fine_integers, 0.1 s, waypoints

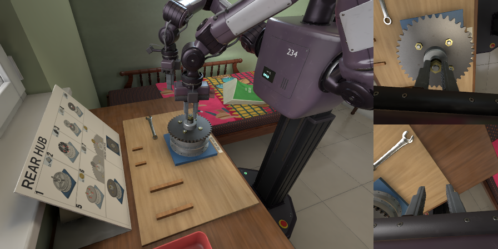R 424 -303 168, 0 0 -100, -50 -86 0, 36. L 423 -52 165, 0 0 -100, -97 24 0, 18. Base. Camera 633 459 552, -28 -74 -61, -94 34 2
42403,-30263,16848,-30294,8154,-17,3564,42297,-5234,16508,19275,-24749,-5,1821,0,0,0

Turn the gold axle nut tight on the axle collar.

42354,-30172,16910,-30311,8159,15,3564,42271,-5239,16655,12680,-28646,-22,2821,54,0,-4
